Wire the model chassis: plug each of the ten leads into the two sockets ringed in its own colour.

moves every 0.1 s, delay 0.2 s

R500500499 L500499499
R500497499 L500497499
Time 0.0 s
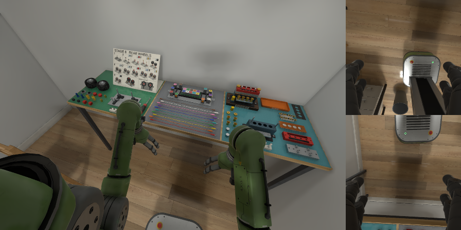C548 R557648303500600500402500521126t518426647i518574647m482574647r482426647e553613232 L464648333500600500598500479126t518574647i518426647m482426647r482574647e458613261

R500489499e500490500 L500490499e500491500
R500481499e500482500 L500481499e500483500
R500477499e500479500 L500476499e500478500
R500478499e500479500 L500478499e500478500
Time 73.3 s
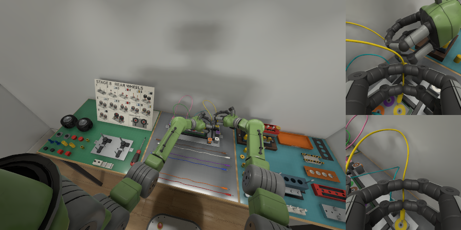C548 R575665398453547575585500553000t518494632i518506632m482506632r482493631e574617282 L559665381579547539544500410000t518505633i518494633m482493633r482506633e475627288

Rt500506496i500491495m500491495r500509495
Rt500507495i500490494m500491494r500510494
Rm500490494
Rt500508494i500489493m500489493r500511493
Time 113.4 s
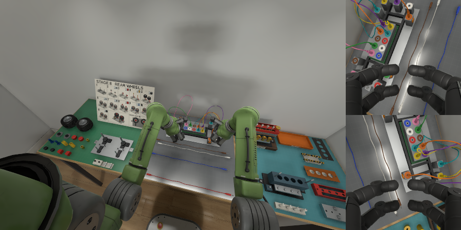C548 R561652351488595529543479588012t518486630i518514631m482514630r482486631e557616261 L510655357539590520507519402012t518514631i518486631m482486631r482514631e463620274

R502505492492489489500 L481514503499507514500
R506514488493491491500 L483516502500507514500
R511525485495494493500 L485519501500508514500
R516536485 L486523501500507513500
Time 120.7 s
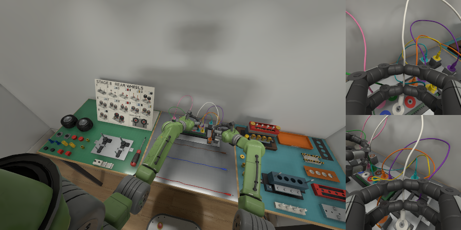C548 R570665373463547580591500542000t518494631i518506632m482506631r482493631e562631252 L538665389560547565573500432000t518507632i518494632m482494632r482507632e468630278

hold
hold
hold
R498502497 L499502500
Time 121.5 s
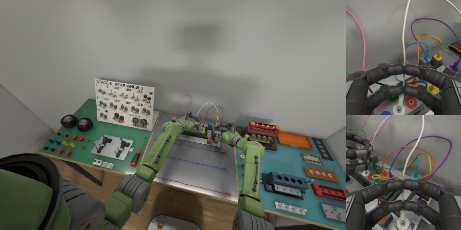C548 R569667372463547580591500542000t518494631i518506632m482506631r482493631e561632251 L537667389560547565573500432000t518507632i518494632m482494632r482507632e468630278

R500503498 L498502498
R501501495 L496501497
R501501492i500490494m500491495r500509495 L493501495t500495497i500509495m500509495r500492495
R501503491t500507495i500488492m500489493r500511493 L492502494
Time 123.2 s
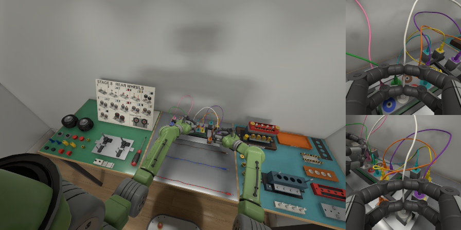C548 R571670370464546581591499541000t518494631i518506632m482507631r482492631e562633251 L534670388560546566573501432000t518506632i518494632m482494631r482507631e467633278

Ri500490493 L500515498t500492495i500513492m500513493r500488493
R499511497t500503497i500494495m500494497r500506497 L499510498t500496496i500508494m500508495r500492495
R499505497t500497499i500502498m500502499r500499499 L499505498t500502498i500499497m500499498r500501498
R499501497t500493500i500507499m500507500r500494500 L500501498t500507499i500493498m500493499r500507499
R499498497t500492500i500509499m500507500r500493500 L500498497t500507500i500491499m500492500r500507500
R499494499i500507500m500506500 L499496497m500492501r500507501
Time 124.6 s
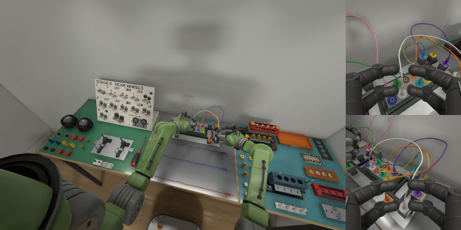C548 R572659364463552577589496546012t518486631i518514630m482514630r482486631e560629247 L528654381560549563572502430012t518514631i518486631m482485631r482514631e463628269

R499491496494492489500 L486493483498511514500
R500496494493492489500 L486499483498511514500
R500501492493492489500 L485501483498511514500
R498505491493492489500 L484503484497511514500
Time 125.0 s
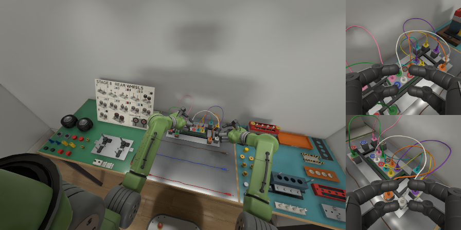C548 R572655362464565567581486557012t518486631i518514630m482514630r482486631e562626251 L522648374558562553559513421012t518514631i518486631m482485631r482514631e462625268

R498508492494492489500 L483504486497511515500
R498510494494492489500 L481506489498512515500
R498511494493492489500 L480506492498512514500
R498511494493492489500 L480507496497511514500
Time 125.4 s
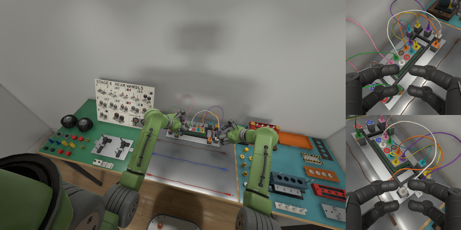C548 R572659358469577556571480568012t518486631i518514630m482514630r482486631e562624254 L515650367551575542542521412012t518514631i518486631m482485631r482514631e461622269

R498511495494492489500 L480508498497510514500
R498511495494492489500 L480508500498510514500
R498511494494492489500 L480508501498511514500
R498511494493492489500 L481511501498511514500
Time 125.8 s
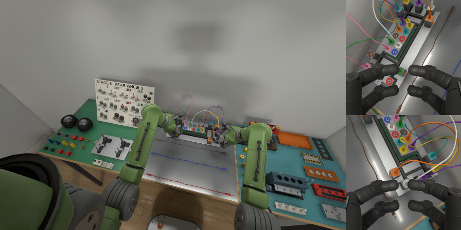C548 R571664356476586545558476578012t518486631i518514630m482514630r482486631e561624256 L506654365540586531522524405012t518514631i518486631m482485631r482514631e462620274

R498511495493493489500 L482515502498510514500
R498512495494493489500 L484517502498510514500
R498512494494492489500 L486519501498511514500
R499511495494492488500 L488522500499511514500
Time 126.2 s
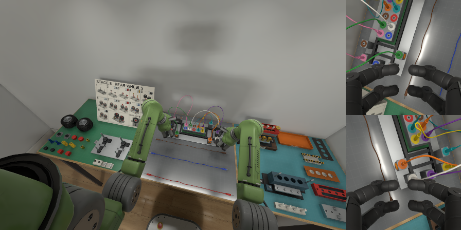C548 R571669354486593533545476586012t518486631i518514630m482514630r482486631e560623259 L497660366526594523501524403012t518514631i518486631m482485631r482514631e463619279

R499513494494492488500 L489526500499510514500
R498516492494493490500 L489532500499508512500
R499518492495494491500 L489535501499506509500
R499518493497496494500 L492530500499504505500
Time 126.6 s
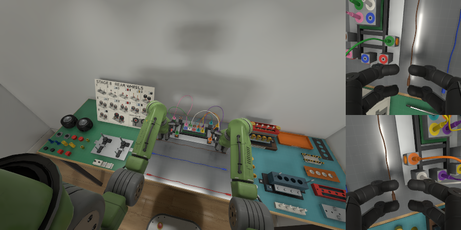C548 R571675351499597524530477593012t518486631i518514630m482514630r482486631e558624260 L492671367510598518481520404012t518514631i518486631m482485631r482514631e465621282

R499514495 L495519500
R500507496 L497509500
R500501498500500500500
hold
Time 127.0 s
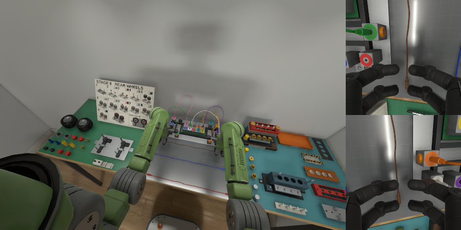C548 R571682349505598520524479595012t518486631i518514630m482514630r482486631e557626259 L489682367504599516475517405012t518514631i518486631m482485631r482514631e465624282

R500499499
Le500512500
Le500511500
L500499499
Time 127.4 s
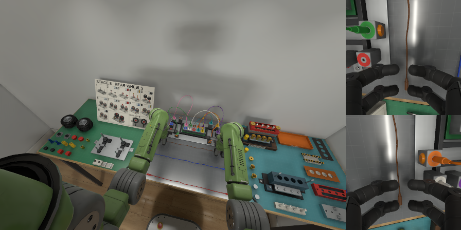C548 R571682349505598520524479595012t518486631i518514630m482514630r482486631e557626260 L488683367504599516475517405012t518514631i518486631m482485631r482514631e465624282

hold
R500505498499497500500 L500505499500499500500
R500516497496493501500 L499515499500498500500
R501522498494492501500 L499520500
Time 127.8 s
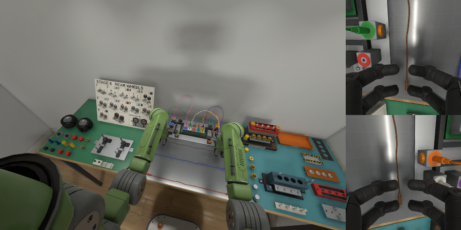C548 R571683349505598520523480595012t518486631i518514630m482514630r482486631e557626260 L488683367504599517475517405012t518514631i518486631m482485631r482514631e465626282

R501520499496494501500 L500519500
R500515499498496501500 L500515500501499500500
R499511498 L500510499
R500505498 L499506498
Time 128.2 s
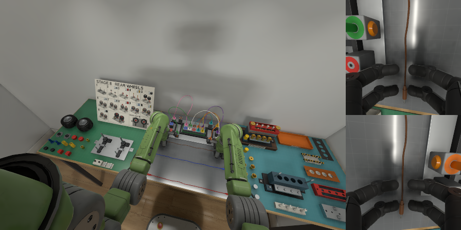C548 R571691348502599514514486598012t518486631i518514630m482514630r482486631e558627263 L488691367504599516477517404012t518514631i518486631m482485631r482514631e465628282

hold
Rt500499501r500500501
hold
hold
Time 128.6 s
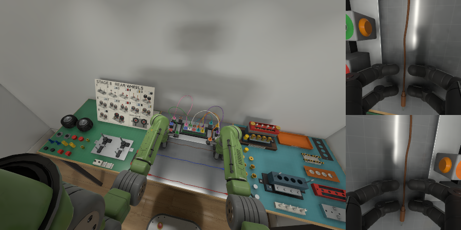C548 R571693348502599513513486598011t518487630i518514630m482514630r482487630e558627264 L488693368504598517478518404011t518514630i518486631m482485631r482514630e465629283

Rt500504501i500495500m500495500r500504501 Lt500495501i500505500m500505500r500495501
R499502499
Rm500495500r500504501 Lt500496500i500506499m500505500r500495500
Rt500503500i500495500m500495500r500504500 Lt500496500i500506500m500505500r500495500
Rt500503500i500495500m500495500r500504500 L500501500i500505500m500505500r500495500
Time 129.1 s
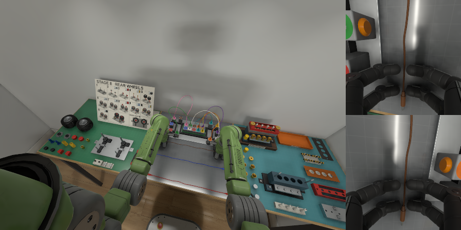C548 R571693348502599513513487598003t518491630i518510630m482511631r482490630e558627264 L488693368504598517478517404003t518509631i518490631m482489631r482510631e465629283

Ri500495500m500495500r500504501 Lt500497500i500505500m500505500r500495500
Rt500503501i500495500m500495500r500504501 Lt500496500i500506499m500506499r500495500
Rt500504501i500495500m500494500r500500501 Li500506499m500506499r500494500
Rt500504500i500494500m500493499 Lt500498500i500503499m500502499r500499500
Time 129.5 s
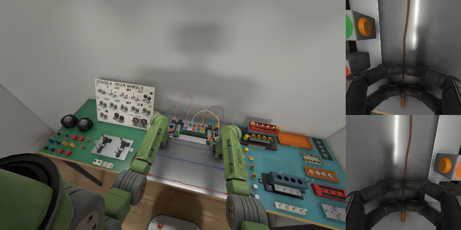C548 R571693348502599514513486598000t518493630i518507631m482507631r482493631e558627264 L488693368504598517478517404000t518507631i518494632m482493632r482506631e465628283

Rt500505499i500498499m500498498r500500499 Lt500496496i500509494m500509494r500493495
Rt500504496i500493495m500492494r500508495 Lt500492494i500515490m500515490r500487491
Rt500505496i500492495r500509496 Lt500488492i500519487m500519487r500482488
R500497500m500492495 L500495500t500488492i500518487
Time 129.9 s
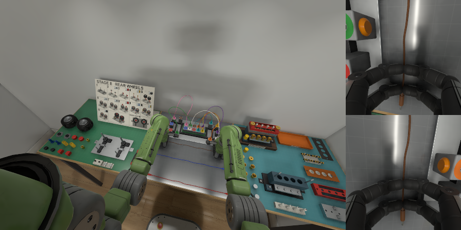C548 R571693348502599514513486598000t518495632i518507632m482506632r482491631e558627264 L488693368504598517478518404000t518506631i518495632m482493632r482506631e465629283

R500486501 L501485502t500490494i500515490m500515491r500485491
R500471504501501501500e501494504 L503470506500499498500t500493496i500511493m500511494r500489494
R500457508502502503500e503489508 L504458510500498495500t500495497i500508495m500508496r500492496e501488512
R499452511503504507500e505485512 L505455513500495491500m500508495e499489515
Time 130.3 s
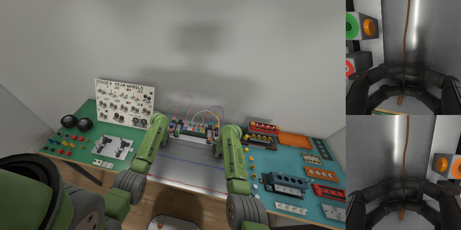C548 R571689348501599513513487598000t518495632i518507632m482506632r482493631e558626263 L489689368504598517478517404000t518506632i518495633m482493632r482506632e465626283

R499456512504506511500e504491509 L506461515500493487500i500509494m500509494r500492495e497488515
R499463514504507514500e510485511 L506467516500492485500t500494496i500510493m500510494r500491494e498493509
R498467516505507516500 L507471516500492484500r500490494
R496470518505507516500e507491506 L508474518500491484500e495487513
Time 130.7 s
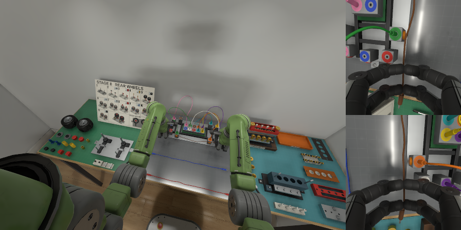C548 R570671354491598519522483596000t518495632i518507632m482506632r482493631e561621268 L491672375518597518489520403000t518506632i518495633m482493632r482506632e464623289

R495474520505507515500 L508478519500491484500
R494477522505508516500 L509479520501491484500
R492480524506508516500 L510481521501491484500
R490483525506508515500 L511484522501491484500t500493495i500512492m500512493r500489493
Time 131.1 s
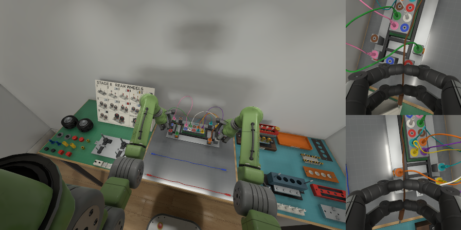C548 R568659363471591528536483592000t518495632i518507632m482506632r482493631e565617273 L496662383537590522507521402000t518506632i518495633m482493632r482506632e462619294

R487486524506507515500 L511486523501491483500i500511492m500511493
R484489523506507516500 L512488523501491483500t500492495i500513491m500513492r500488492
R482491522506508516500 L513489522501491484500t500491494i500514490m500514491r500486491
R480492520507508515500 L514489521501491484500t500490493i500516489m500516490r500485490
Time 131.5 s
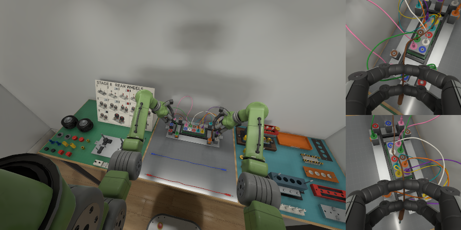C548 R563652374454580540550486586000t518495632i518506632m482506632r482493631e568616277 L501655393555579529525518405000t518506632i518495633m482493632r482506632e460617299

R479494518507508515500 L515490520501491484500t500489492i500517487m500517488r500484488
R477496517506508516500 L516491519501491484500t500492494i500514490m500513491r500487491
R474499516506508516500 L519492518501491484500t500495496i500509494m500509494r500491495
R470505517506507514500 L525498514501492485500m500508495r500492495
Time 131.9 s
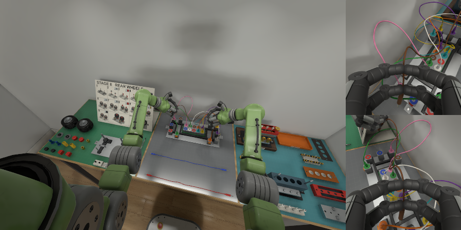C548 R554649384443564552562492578000t518495632i518506632m482506632r482493631e567618277 L508651403567564537541510409000t518506632i518495633m482493632r482506632e460617303

R466514520505505511500 L533509509501493487500
R467524519503503507500 L532523505501495490500m500509494
R474535513502502503500 L523537502t500494496i500510494m500510494r500491494
R483536507 L513539499i500511493m500511493r500490494
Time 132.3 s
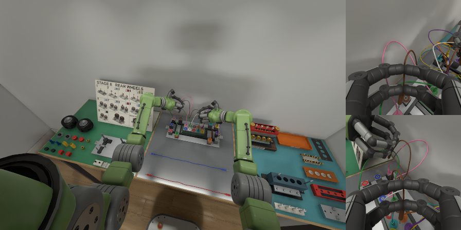C548 R540653393437548561570500572000t518495632i518506632m482506632r482493631e563621279 L520652410575549545552501414000t518506632i518495633m482493632r482506632e464619305

R491528502 L506529498t500493495r500489493
R497516499 L502516498t500492495i500512492m500512492r500488492
R499506498 Lt500493495r500489493
Lt500495497i500508495m500508495r500492495
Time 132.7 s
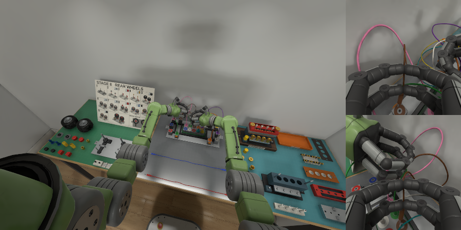C548 R534666396437547562571500571000t518495632i518506632m482506632r482493631e561623281 L525666410575547546553500415000t518506632i518495633m482493632r482506632e465621306

hold
hold
Lt500494496i500509494m500509494r500491495
Li500510493m500510494r500490494
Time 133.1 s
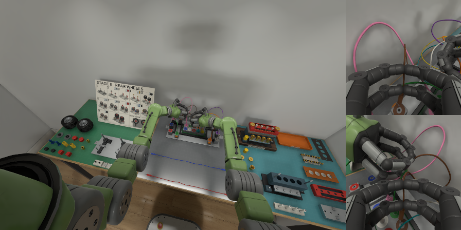C548 R534666396437547562571500571000t518495632i518506632m482506632r482493631e561623281 L525666411575547547553500415000t518506632i518495633m482493632r482506632e465621306

L500499498
L500499498
R501501499 L500500497
R503504500 L499503496
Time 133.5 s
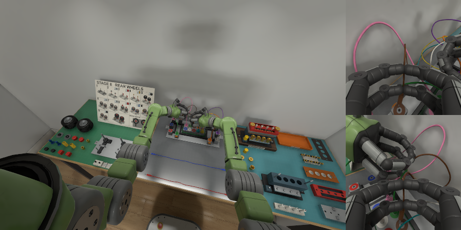C548 R534667396437547562571500571000t518495632i518506632m482506632r482493631e561623281 L525667410575547547553500415000t518506632i518495633m482493632r482506632e465621306

R503506500 L498505497
R501505500 L499506498
R500505498 L499504498
R500503497 L499502498
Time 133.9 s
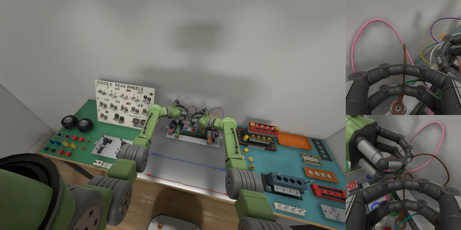C548 R535669397437547562571500571000t518495632i518506632m482506632r482493631e562623283 L524668410575547547553500415000t518506632i518495633m482493632r482506632e465622306

R501502495 L497501498t500495497i500508495m500508495r500492495
R502502493 L495501498
R502502490 L493502498
R502503489 L492503498
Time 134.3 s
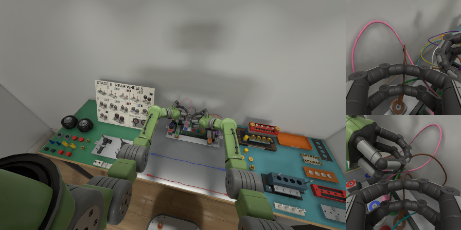C548 R535669396437547563571500571000t518495632i518506632m482506632r482493631e562624282 L524669410575547547553500415000t518506632i518495633m482493632r482506632e465622306

R502505490 L492505498
R502507493 L494507498i500509494m500509495
R501510495 L497509497t500494496i500510493m500510494r500491494
R500512496 L498513497i500511493m500511494r500490494
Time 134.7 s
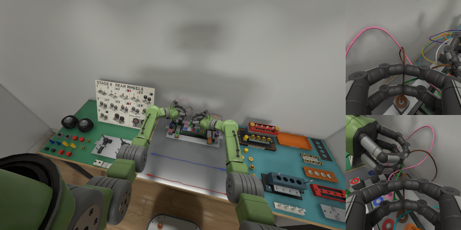C548 R536669394438546563571499571000t518495632i518506632m482506632r482493631e562625280 L521669410575546547553501415000t518506632i518495633m482493632r482506632e464622306

R500516496 L499515497t500493495i500512492m500512493r500489493
R500518496 L500517497t500492495r500488493
R500516497 L500518496i500513491m500513492r500487492
R499517497 L500515497
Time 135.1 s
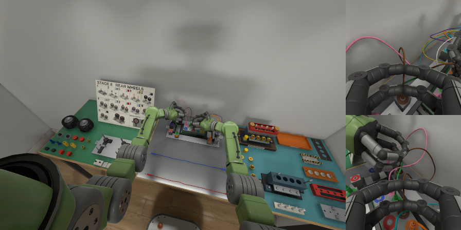C548 R537672394438546563571499571000t518495632i518506632m482506632r482493631e562626281 L520672411575546547553501415000t518506632i518495633m482493632r482507631e464623308

R499517497 L500516497t500494497i500509494m500509496r500491496
Lt500495497m500508496r500492496
hold
hold
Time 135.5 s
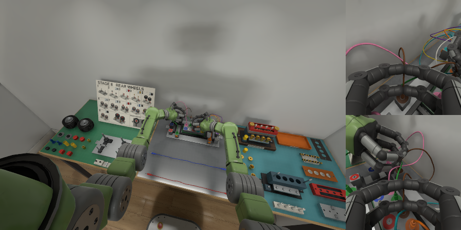C548 R537672395438546563571498571000t518495632i518506632m482506631r482493631e563626282 L520672412575546548553502415000t518506632i518495633m482493631r482506631e464623309

hold
R500511497t500504497i500493496m500493497r500507497 L500510497i500508495r500493497
R500506497t500500498i500497497m500497498r500503498 L500505497t500499498i500503496m500503498r500497498
R500502497t500495499i500504498m500504499r500497499 L500501497t500505499i500496498m500497499r500504499
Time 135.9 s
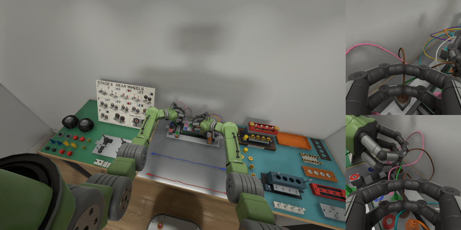C548 R537672394438546563571499571000t518495632i518506632m482506631r482493631e563626282 L520672411575546547553501415000t518506632i518495633m482493631r482506631e464623309

R499499497t500492499i500507499m500508499r500494500 L500498497t500507499i500492498m500493499r500508499
R499498496i500508500m500509500r500493500 L500497497t500507500i500491499m500493500r500508500
R500495497m500507500 L500495497i500494500m500494500r500506501
R502492495m500505500r500495500 L497492495m500497500
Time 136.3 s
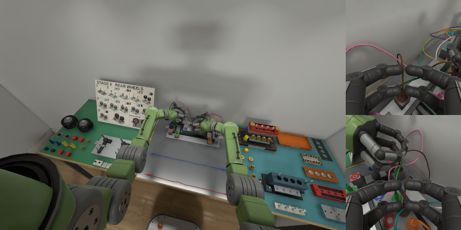C548 R537672392438547562571500571008t518488630i518512630m482512630r482489630e562626277 L520672409575547546553500415008t518513631i518489630m482488630r482512630e463623305

R504488493m500501500 L495488494m500499500r500501500
R505486493m500499500 L494486495
R505487495r500501500 L494487496r500499500
R503493497 L496493497
